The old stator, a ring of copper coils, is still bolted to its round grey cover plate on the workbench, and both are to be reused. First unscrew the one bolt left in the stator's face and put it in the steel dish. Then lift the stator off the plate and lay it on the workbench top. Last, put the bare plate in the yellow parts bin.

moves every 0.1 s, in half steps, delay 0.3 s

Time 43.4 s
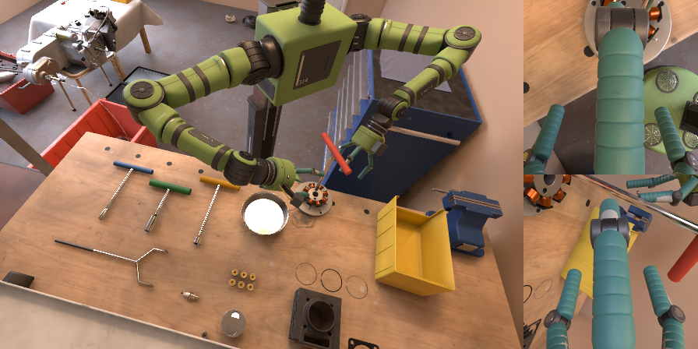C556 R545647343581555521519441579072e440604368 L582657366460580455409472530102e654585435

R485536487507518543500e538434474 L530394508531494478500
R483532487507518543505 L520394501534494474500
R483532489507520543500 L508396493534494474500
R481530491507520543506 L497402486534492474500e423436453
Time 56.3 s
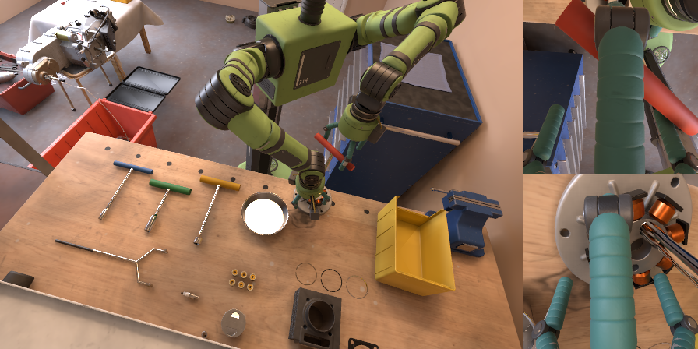C556 R554681350521597513579475556093e489580344 L566632360498600498407498464102e611561413

R501500486504532500500 L496512504504432498500
R501502488502526500500 L494508506504434498500
R501504490500520498500 L496506504504440498500
R501506492500512498500 L496502502504452498500
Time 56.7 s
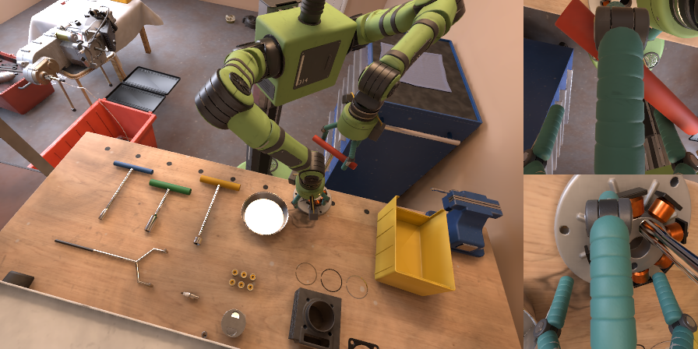C556 R554680349521597514581475553089e489580344 L566632361499600498415498448102e610559414

R500506494500502500500 L498498500504466500500
L498494498502480500500
L500498498
R502504494500498500500
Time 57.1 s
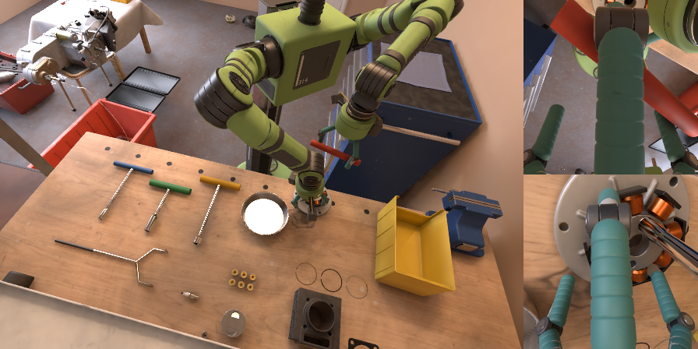C556 R554680349522597514582474551088e489579344 L565633362500600499431499428102e607558415

hold
hold
hold
hold
